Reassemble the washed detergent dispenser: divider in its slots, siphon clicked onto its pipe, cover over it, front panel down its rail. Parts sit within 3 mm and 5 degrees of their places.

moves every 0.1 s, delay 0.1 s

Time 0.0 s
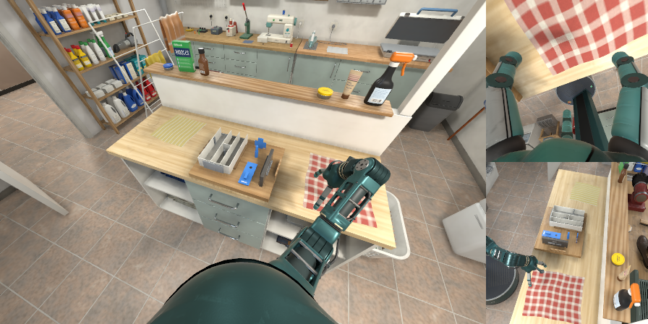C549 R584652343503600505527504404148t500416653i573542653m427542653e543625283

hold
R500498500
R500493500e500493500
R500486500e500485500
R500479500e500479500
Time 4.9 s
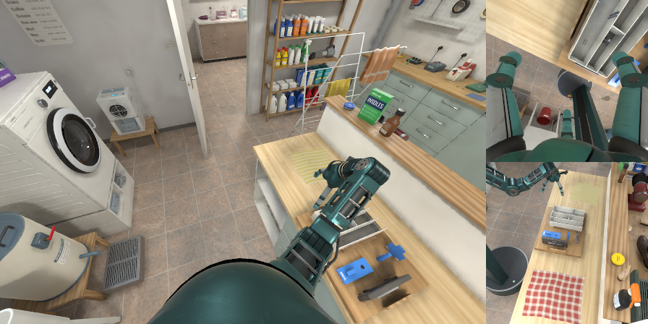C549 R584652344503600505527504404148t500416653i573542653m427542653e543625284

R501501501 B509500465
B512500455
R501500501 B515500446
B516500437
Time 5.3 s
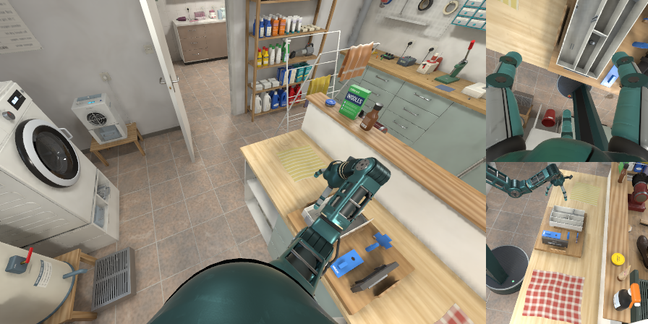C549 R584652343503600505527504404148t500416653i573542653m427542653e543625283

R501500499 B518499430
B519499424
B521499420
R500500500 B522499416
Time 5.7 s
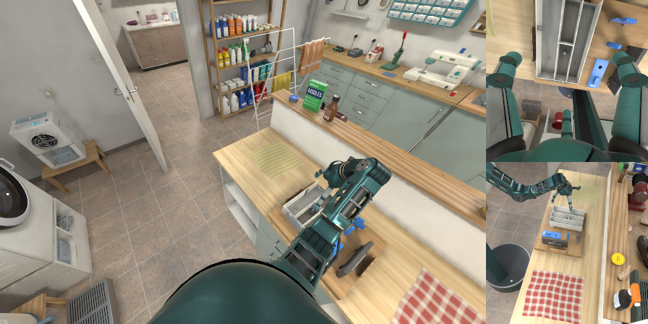C549 R584652343503600505526504404148t500416653i573542653m427542653e542625284

B522498413
B522498411
R501500499 B522498413
B522498417
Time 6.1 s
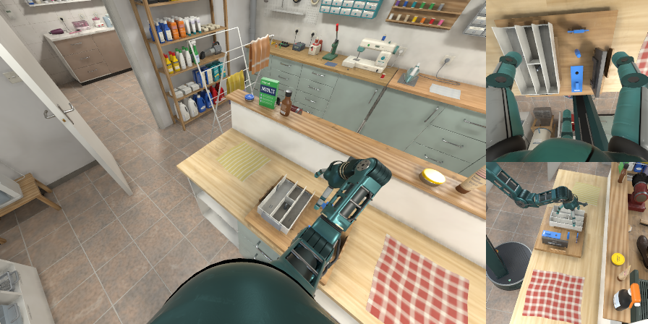C549 R584652343503600505527504404148t500416653i573542653m427542653e542625283

B521498420
B520499425
B518499432
B516499439
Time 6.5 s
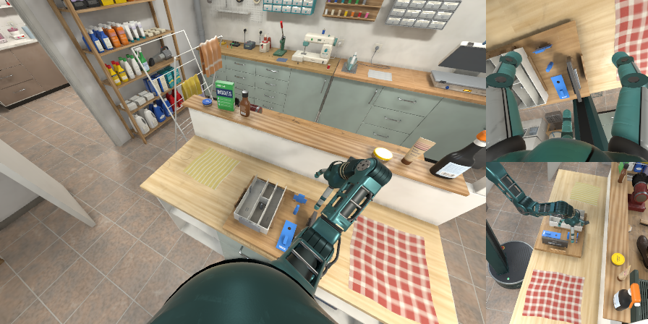C549 R584652343503600505527504404148t500416653i573542653m427542653e542625283

R499500500 B514499447
B511499457
R499499500 B509499467
R499499500 B506499478
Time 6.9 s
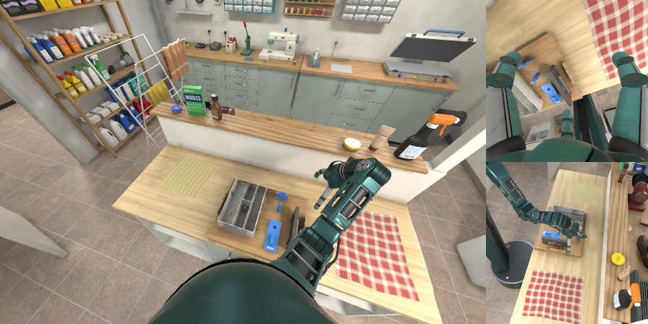C549 R584652343503600505527504404148t500416653i573542653m427542653e543625283

B503500489
R498500500
hold
hold
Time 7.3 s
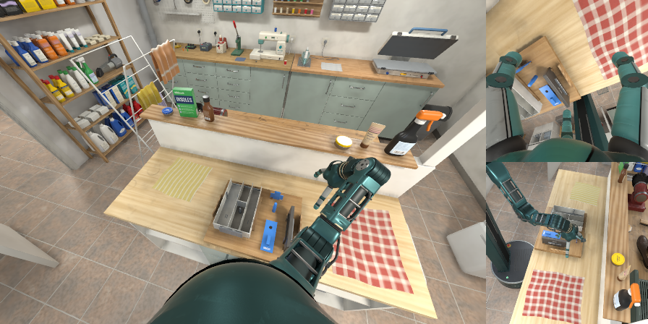C549 R584652343503600505527504404148t500416653i573542653m427542653e543625283

hold
hold
R491506503502497499500t500503500i498499500m502499500
R480512506504494497500t500508500i493496500m507496500
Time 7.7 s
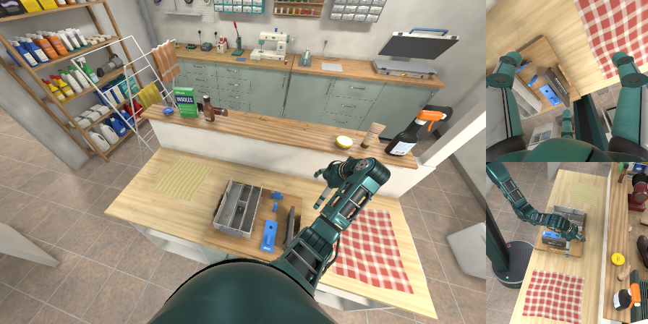C549 R583652343503600505527504404148t500416653i573542653m427542653e543625283

R467520510506490495500t500512500i490494500m510494500
R458526513508488494500t500510500i490495500m509495500
R454529514509486494500t500508500i491495500m509495500
R454529514510486494500t500505500i491495500m509495500
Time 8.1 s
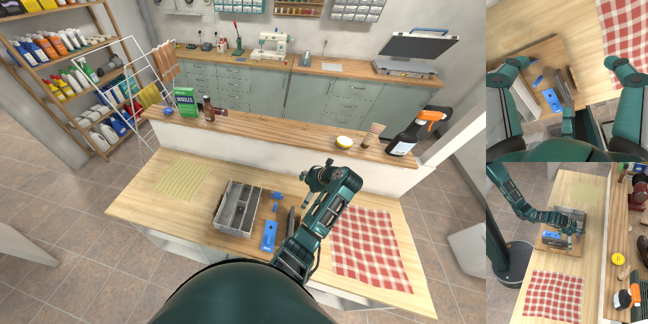C549 R569661349509598516542511410126t500429653i562536653m438536653e533633280

R456529514510486493500t500505500i491495500m509495500
R457529514510486493500t500506500i491495500m509495500
R459527513509487494500t500507500i490494500m509495500
R462525511508488495500t500508500i490494500m510494500
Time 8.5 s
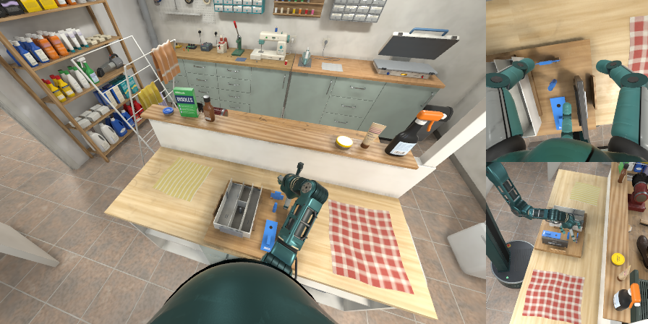C549 R550673355514594532561517422105t500436653i551529653m449529653e520642272

R473518508506491497500t500508500i490494500m510494500
R484510505503495498500t500508500i490494500m510494500
R493505503t500508500i490494500m510494500
R497502501501499500500t500508500i489494500m511494500
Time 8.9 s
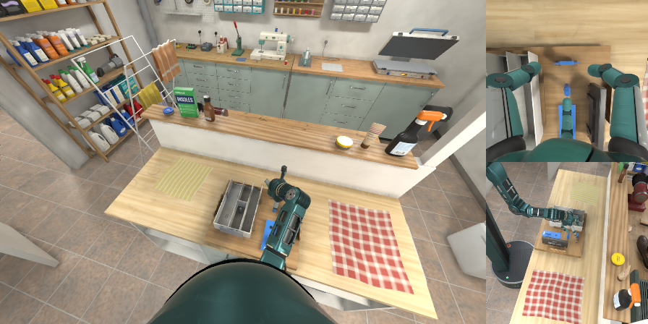C549 R540680359515591540570519431079t500446653i539522653m461523653e513645267

Rt500510500i489494500m511494500
R500500500t500512500i489493500m511494500
Rt500512500i495497500m505497500
Rt500513499i495497499m505497499
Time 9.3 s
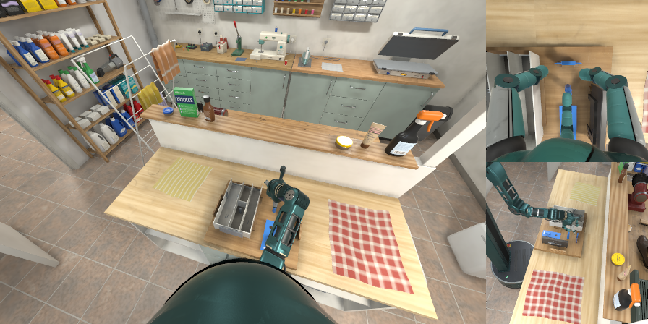C549 R540680359514590540570520431051t500459653i526515653m473515653e513645267

Rt500513499m504498499
R500500501499500500500t500505498i492495497m508495497
R501501503497500501500t500501500i498499500m502499500
R502503506494500502500t500503501i497498501m503498501
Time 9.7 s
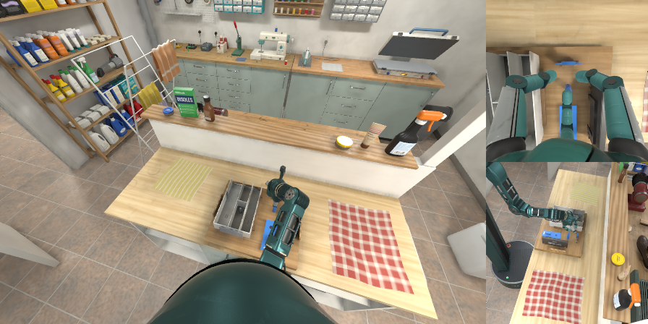C549 R540680359514591540570519431034t500471651i520512651m479512651e513645267

R504506510489499504500t500509501i498499501
R506507513486499505500t500504500m503498500
R506507515485500505500t500505500i498499500
R506508515484500505500t500510495i486492493m515492493
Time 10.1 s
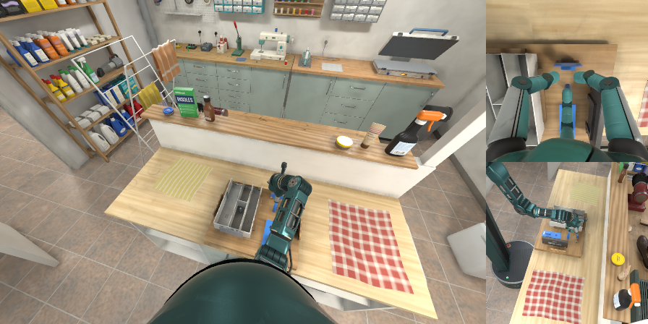C549 R542683363508597524570512429028t500477652i518511652m481511652e518640277

R505508514485500505500t500502500i499500500m501500500
R504508512487500505500t500505498i493496497m507496497
R503511508490500503500t500496502i506504503m494504503
R503512505494500502500
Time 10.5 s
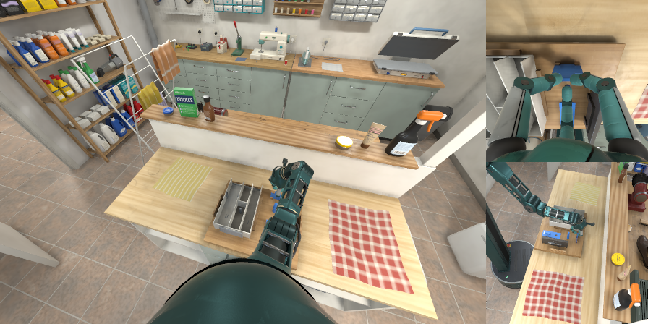C549 R543687368501600504569502428013t500483651i512507650m488507650e525628293

R501511502t500497502
R500507500
hold
hold
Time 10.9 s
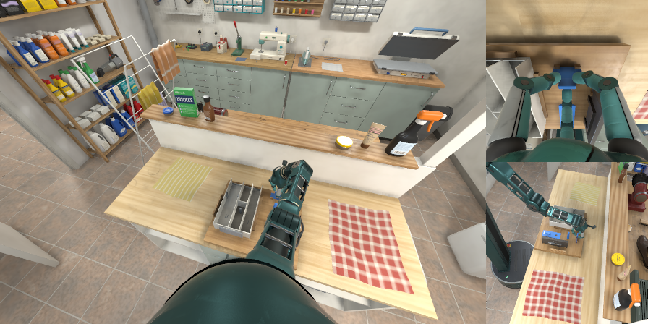C549 R544691369500600500569500428023t500480653i517510652m483510652e527623297

hold
Rt500504500i498499500m502499500
Rt500505500i497498500m504498500
Rt500505500i496498500
Rt500505500i496498500m504498500
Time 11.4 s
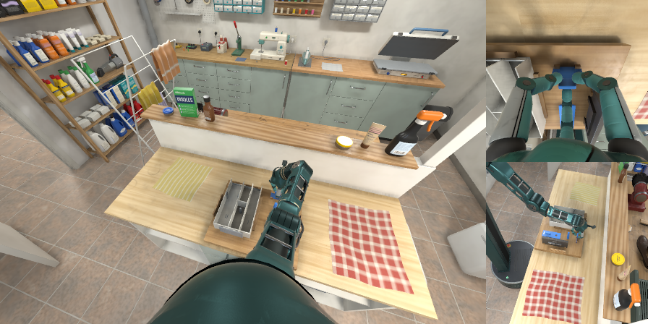C549 R544691369500600500569500428019t500483653i516509652m484509652e527624297

Rt500505500i496498500m504498500
Rt500506500i496498500m501500500
Rt500500499i496498500
Ri496497500m500500499
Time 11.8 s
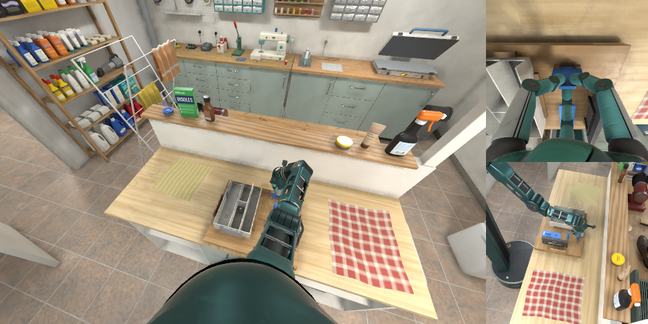C549 R544691369500600500569500428011t500488653i512507653m486508653e527624297

Ri495497500
Rt500499500
Rt500506498i491495495m509495496
Rt500518490i478487482m524486484
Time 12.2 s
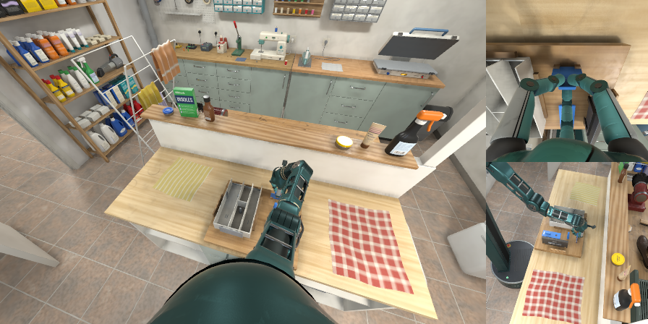C549 R544691369500600500569500428011t500487652i508505653m485509653e527624297

Rt500527482i467481468m535480471
Rt500525481i466480465m537479467
Rt500523483i467481467
hold
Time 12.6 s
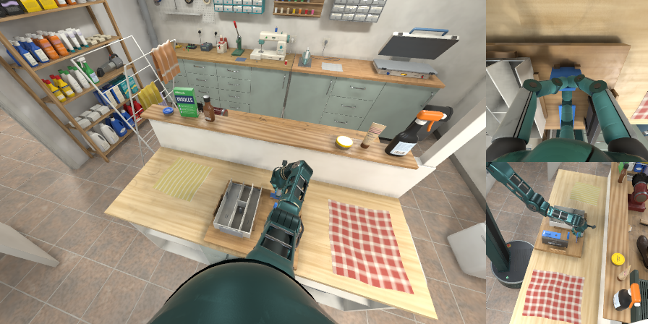C549 R544691369500600500569500428002t500494649i506503651m487508652e527624297

hold
R499491500
R497481500501500500500
R489472500505500498500
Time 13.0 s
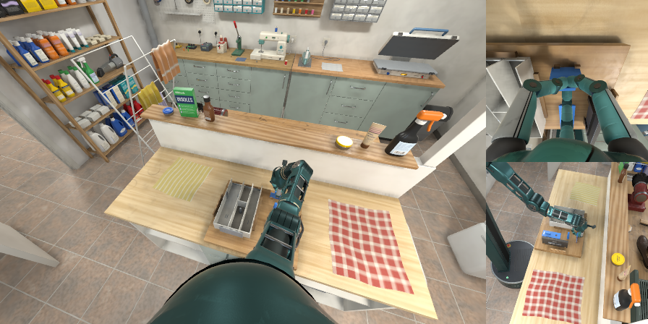C549 R544690369500600500569500428002t500494648i506503651m487508652e526624297

R479467499509500497500
R466468498510500498500
R456472499507500499500
R448480500
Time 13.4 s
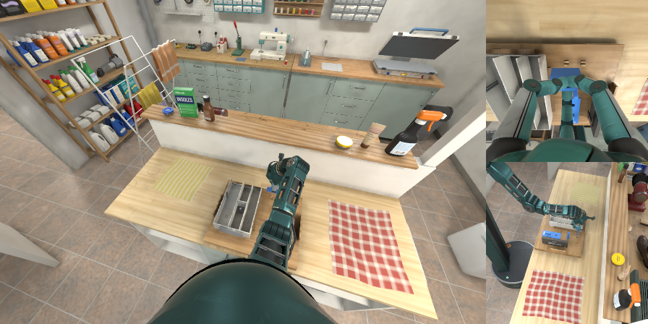C549 R536677369503599511569506428002t500494648i505503651m487508651e520632290

R445489502497500500500
R444496502494500502500
R444498502493500503500
R445499501492500503500
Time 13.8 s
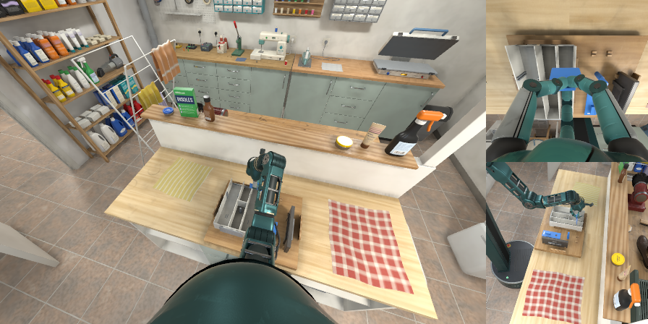C549 R513671369503599510569505428002t500494649i505503651m487508651e510635290

R446500501492500502500
R455501501493500502500m536479469
R468503501495500501500
R483504501498500501500
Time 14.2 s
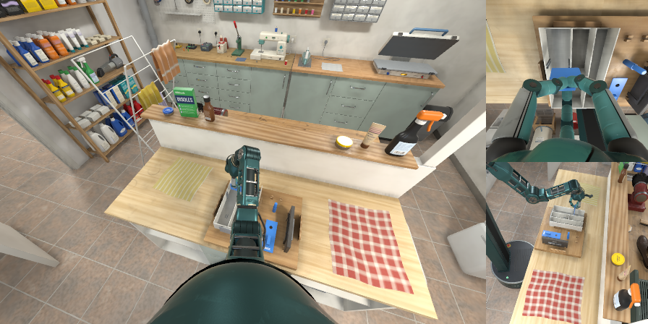C549 R491671369500600498569499428002t500494649i505503651m487508651e501632294

R494506500
R500505499
R501503499
hold
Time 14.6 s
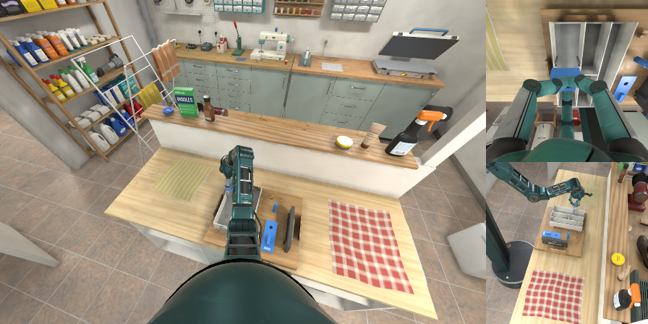C549 R487673369499600497569498428002t500494649i505503651m487508651e499632295

hold
R500503501499499498500
R500506501498499496500
R500508501498499496500
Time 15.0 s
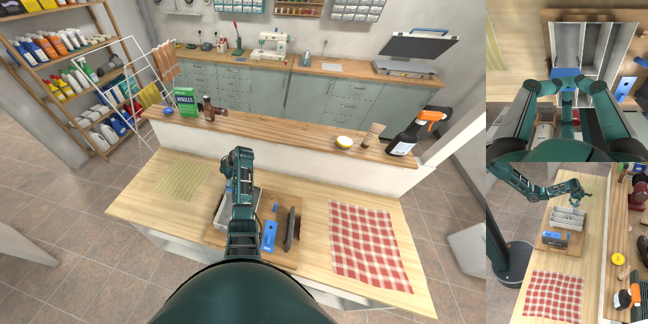C549 R487674369500600496569497428002t500494649i505503651m487508651e499632295

R500508501498499497500
R500507500
R500508500
R500512500
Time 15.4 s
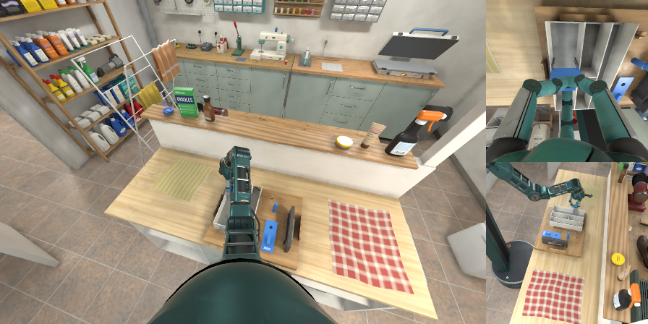C549 R487677370504600493570492429002t500494649i505503651m487508651e498631296

R500514500
R500516500
R500518500
R500518499
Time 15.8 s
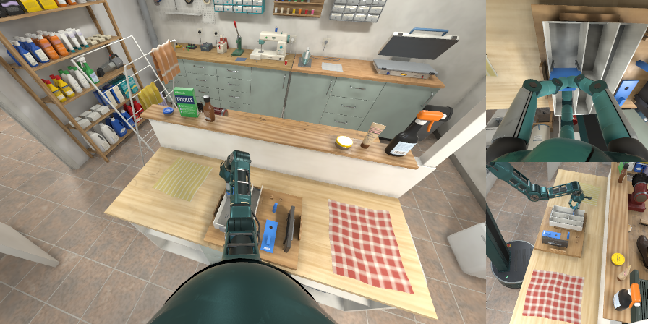C549 R487683370504600493570492429002t500494648i505503651m487508651e498631296

R500517499
R500513500
R500509500
R500504500
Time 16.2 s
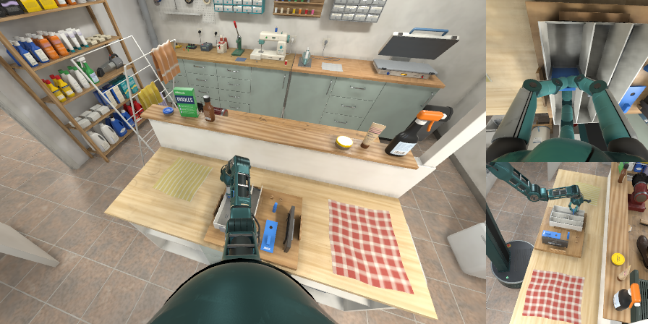C549 R487690370504600493570492429002t500494648i505503651m487508651e498632295

hold
hold
Rt500522484i468481468
Rt500514490i476486479m528484479
Rt500499499i495497494m511494493
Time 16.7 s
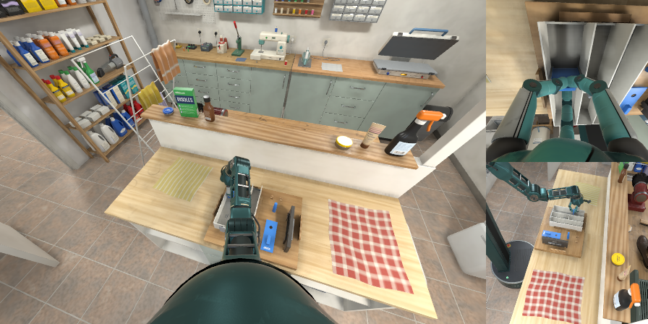C549 R487691370504600494570492429002t500494648i505503651m487508651e498632295

Rt500487503i510506501m497502500
Rt500485504i513507502m496503501
R500501500t500485505i513508503m495503502
Rt500494502
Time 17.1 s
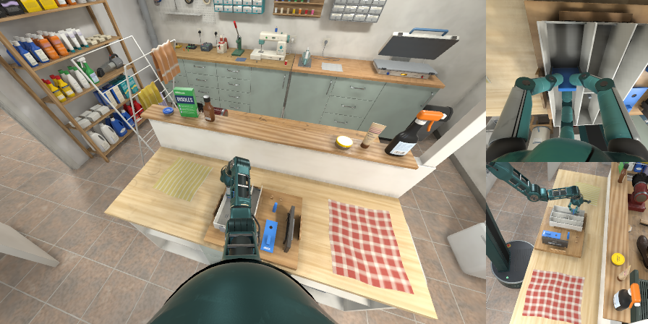C549 R487691370504600493570492429020t500481652i514508652m484509652e498632295

Rt500500501i502501500m499501500
Rt500502499i499499500
hold
hold
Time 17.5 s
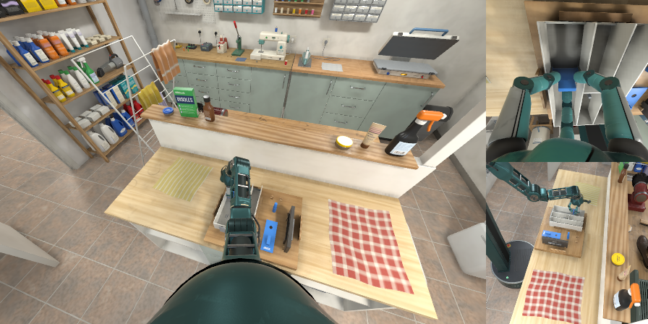C549 R487691370504600493570492429026t500479653i519511652m482510652e498632295

R500490500t500497500i502501500m498501500
R503481498501500500500i503502500m497502500
R518480491505500499500t500492500i507504500m493504500
R534485483509500499500t500493500i507504500m493504500
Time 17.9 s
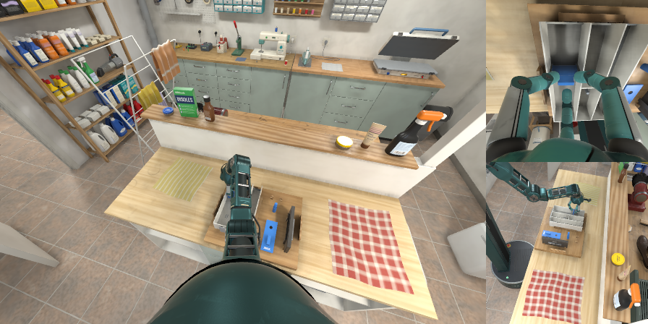C549 R488686369505600495570493429030t500476652i520512653m480512652e498632294

R544490478512500498500
R548495476513500498500
R549498476513500498500t500499500
R549498476513500497500
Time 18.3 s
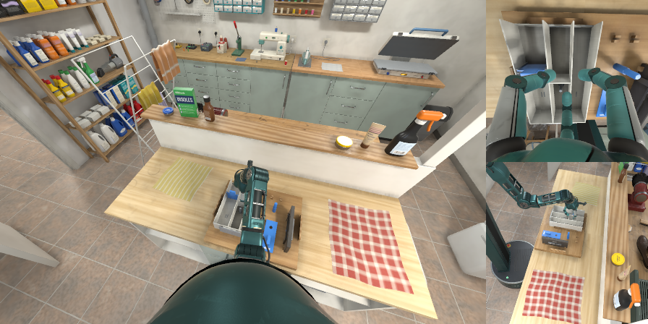C549 R506682361507599513570505429044t500470652i526515653m474515652e504641280

R548498477513500497500
R547499477512501498500
R543499479511501498500
R537499482510500498500
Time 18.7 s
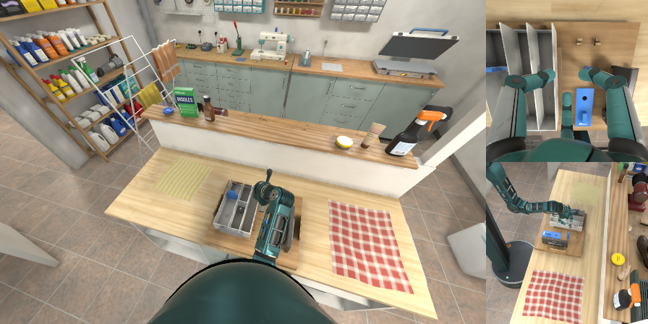C549 R527681351510594531570516430044t500470652i526515653m474515652e508647264

R525499488507500498500
R515500493504500498500
R506500497
R502500499
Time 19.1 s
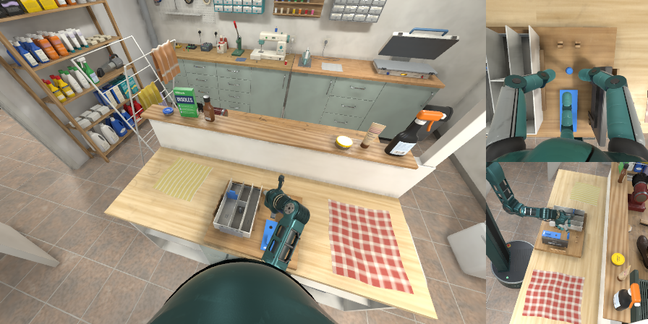C549 R536681347512591540571521432044t500470652i526515653m474515652e508648257

R501500500500500500500
hold
hold
hold
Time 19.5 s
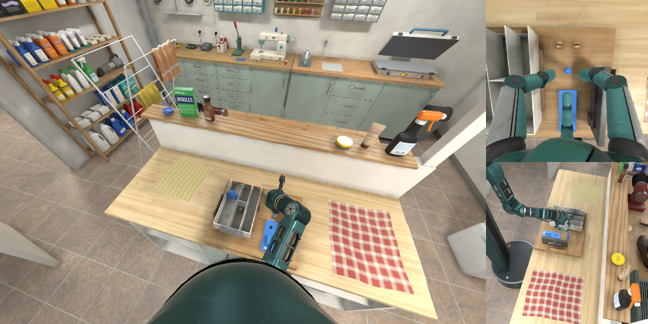C549 R537681347512591541571521432044t500470652i526515653m474515652e508648257

R502509505500501500500t500503500i497498500m502499500
R505517511t500505500i495497500m504498500
R505521512
R504520509t500505500i495497500m504498500
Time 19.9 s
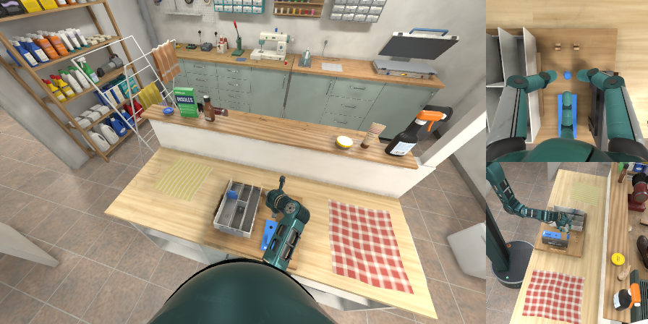C549 R538685350512591540570521432038t500473652i523513653m476514652e509648258

R502516504t500505500i496498500m504498500
R500510501m504498500
R500505499t500503499i496498498m503498499
Rt500509496i488493494m511494495
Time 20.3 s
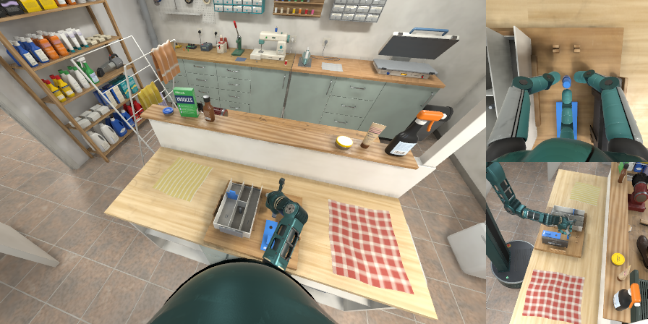C549 R539691351512591540570521432028t500479652i519511653m480511652e510648260

R500500500t500501500i498499500m501499500
Rt500505498i494496497m506496497
Rt500512494i485491491m515491491
Rt500523487i473484480m527484480
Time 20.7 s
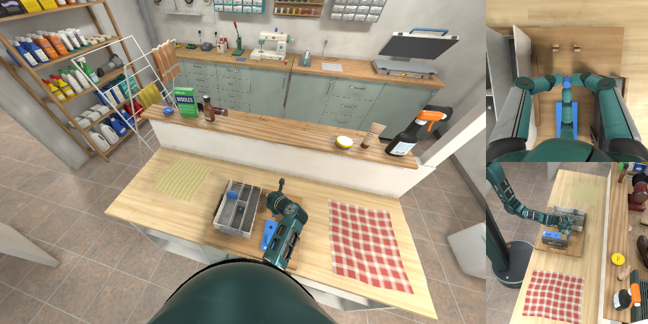C549 R539692351512591540570521432014t500484650i512507649m487508649e510648259

Rt500524485i472484477m529483477
Rt500524485
Ri472484477m530483476
hold
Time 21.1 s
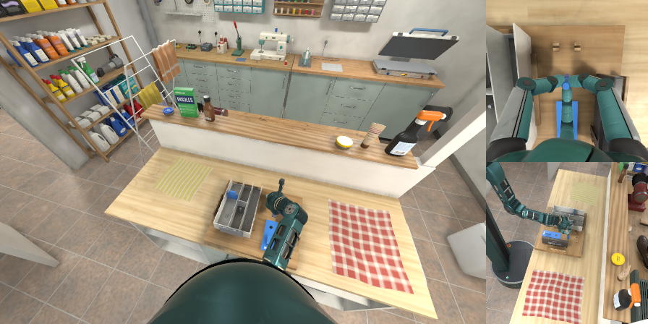C549 R539692351512591540570521432009t500487649i509505648m488507649e510648260

hold
R500491502501500500500
R498481502
R487472501500500500500
R472470500498500500500
